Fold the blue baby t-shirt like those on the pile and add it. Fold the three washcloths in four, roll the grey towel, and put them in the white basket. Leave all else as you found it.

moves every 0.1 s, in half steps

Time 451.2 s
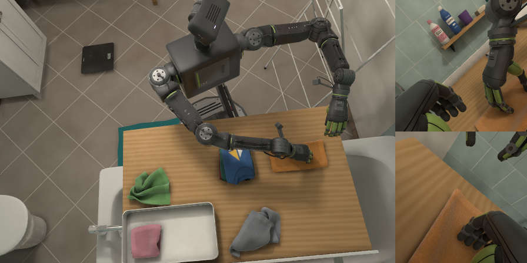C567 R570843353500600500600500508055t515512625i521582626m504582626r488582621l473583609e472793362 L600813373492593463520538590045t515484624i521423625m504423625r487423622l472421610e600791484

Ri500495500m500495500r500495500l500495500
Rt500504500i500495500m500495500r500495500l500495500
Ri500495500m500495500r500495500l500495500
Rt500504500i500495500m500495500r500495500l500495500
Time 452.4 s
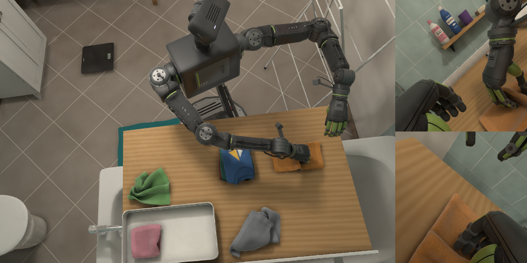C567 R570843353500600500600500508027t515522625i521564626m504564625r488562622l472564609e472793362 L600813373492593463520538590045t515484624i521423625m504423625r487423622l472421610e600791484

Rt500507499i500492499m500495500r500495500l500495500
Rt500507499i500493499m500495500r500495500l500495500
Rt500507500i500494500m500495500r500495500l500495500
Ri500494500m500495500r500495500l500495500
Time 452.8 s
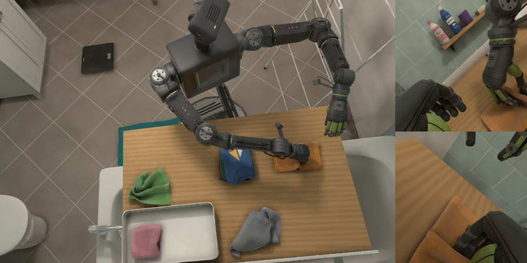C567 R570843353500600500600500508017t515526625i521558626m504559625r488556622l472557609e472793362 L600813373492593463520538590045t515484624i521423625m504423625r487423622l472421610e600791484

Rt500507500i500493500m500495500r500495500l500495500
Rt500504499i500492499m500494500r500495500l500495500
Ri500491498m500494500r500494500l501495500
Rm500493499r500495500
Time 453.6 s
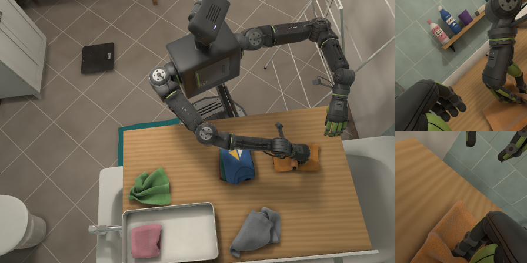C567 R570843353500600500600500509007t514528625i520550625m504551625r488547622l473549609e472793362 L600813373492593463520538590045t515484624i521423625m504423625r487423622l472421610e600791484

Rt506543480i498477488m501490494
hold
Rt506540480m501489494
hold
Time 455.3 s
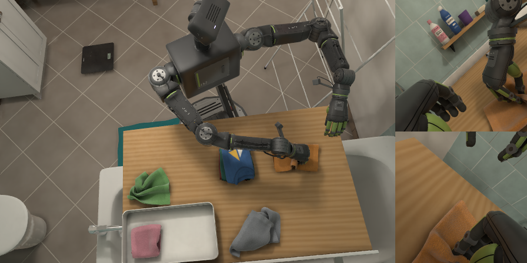C567 R570843353500600500600500509003t514532624i521550626m502549625r487547622l472549609e472793362 L600813373492593463520538590045t515484624i521423625m504423625r487423622l472421610e600791484

hold
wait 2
R496492500
R496478500
R497468501
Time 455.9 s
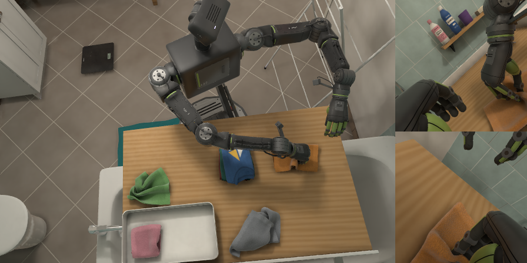C567 R570840353500600500600500508002t514533624i522550626m502550626r487547622l472549609e472792362 L600813373492593463520538591045t515484624i521423625m504423625r487423622l472421610e600791484

R496462503e501476498
R496462503e503474499
R497464501
R497464501
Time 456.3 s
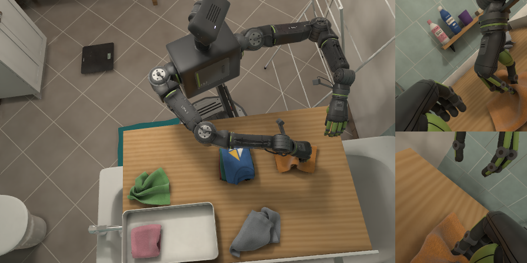C567 R570833353500600500600500508002t514533624i522550626m502550626r487547622l472549609e471787361 L600813373492593463520538590045t515484624i521423625m504423625r487423622l472421610e600791484

R497464501e504476502
R497460501e504466502
R496454500e504468502
R495452497e505472503 Le501500498
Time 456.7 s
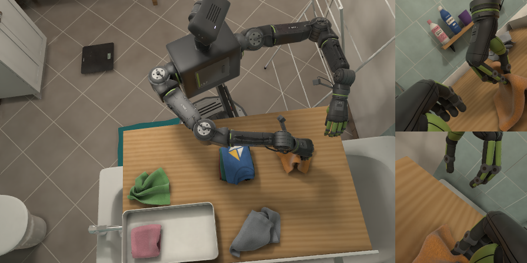C567 R570825353500600500600500508002t514533624i522550626m502550626r487547622l472549609e471781361 L600813373492593463520538590045t515484624i521423625m504423625r487423622l472421610e600791484

R496452498
R496452498
R496450500
R495452497
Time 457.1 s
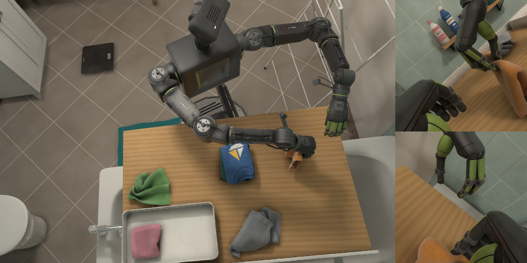C567 R570815352500600500600500508002t514533624i522550626m502550626r487547622l472549609e472775361 L600813373492593463520538590045t515484624i521423625m504423625r487423622l472421610e600791485

R495452497e509470509
R495454497e508464511
R496456498e509468514
R497472501
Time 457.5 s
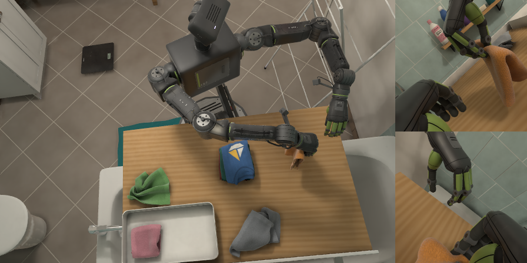C567 R570805351500600500600500508002t514533624i522550626m502550626r487547622l472549609e473768363 L600813373492593463520538591045t515484624i521423625m504423625r487423622l472421610e600791485

hold
hold
hold
hold
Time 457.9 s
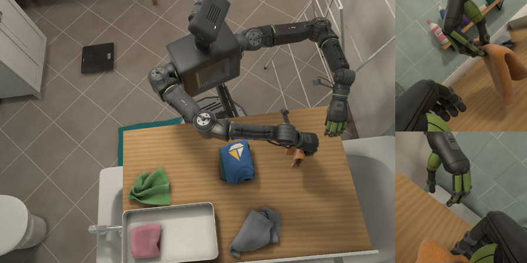C567 R570805351500600500600500508002t514533624i522550626m502550626r487547622l472549609e473768363 L600813373492593463520538591045t515484624i521423625m504423625r487423622l472421610e600791485

hold
hold
hold
hold
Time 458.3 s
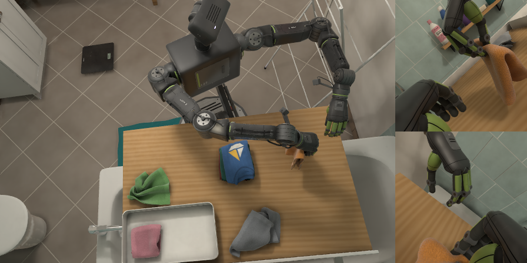C567 R570805351500600500600500508002t514533624i522550626m502550626r487547622l472549609e473768363 L600813373492593463520538590045t515484624i521423625m504423625r487423622l472421610e600791485

hold
hold
hold
hold
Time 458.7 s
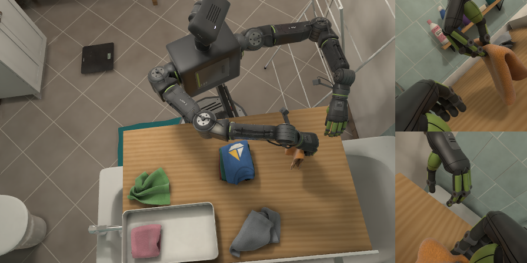C567 R570805351500600500600500508002t514533624i522550626m502550626r487547622l472549609e473768363 L600813373492593463520538590045t515484624i521423625m504423625r487423622l472421610e600791485

hold
hold
hold
hold
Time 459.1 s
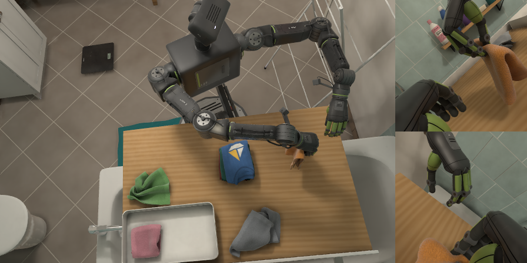C567 R570805351500600500600500508002t514533624i522550626m502550626r487547622l472549609e473768363 L600813373492593463520538590045t515484624i521423625m504423625r487423622l472421610e600791485

hold
hold
hold
hold
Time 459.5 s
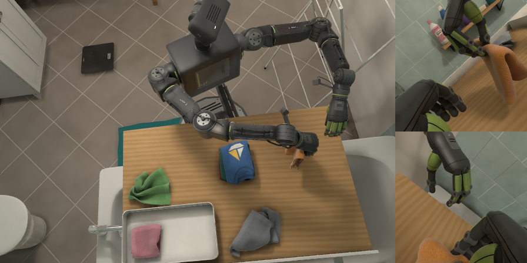C567 R570805351500600500600500508002t514533624i522550626m502550626r487547622l472549609e473768363 L600813373492593463520538590045t515484624i521423625m504423625r487423622l472421610e600791485

hold
hold
hold
hold
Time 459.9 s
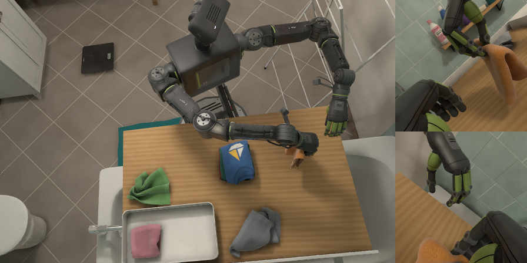C567 R570805351500600500600500508002t514533624i522550626m502550626r487547622l472549609e473768363 L600813373492593463520538590045t515484624i521423625m504423625r487423622l472421610e600791485

hold
hold
R470480484500510500500
R444464465500520500500
R431458456501524498500
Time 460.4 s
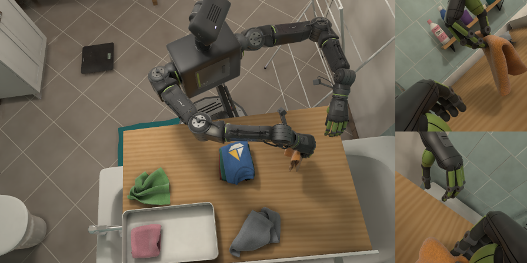C567 R564801347499600500600501501002t514533624i522550626m502550626r487547622l472549609e466765359 L600813373492593463520538590045t515484624i521423625m504423625r487423622l472421610e600791485

R432462457501524498500
R432466457500524500500e440472477
R431470458499524502500e440472481
R427476458501524503500e437480482
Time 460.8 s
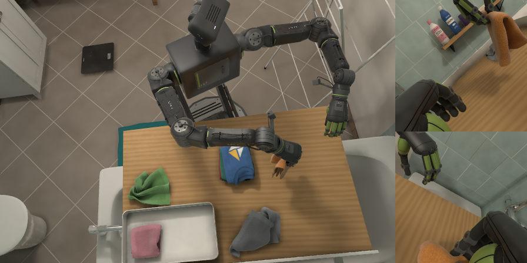C567 R550794337500600500598500482002t514533624i522550626m502550626r487548622l472549609e452760353 L600813373492593463520538590045t515484624i521423625m504423625r487423622l472421610e600791485

R423482458502524501500e433488482
R419486456500526500500e433488485
R416492454501526503500e433490489
R416492454501526503500e434494492
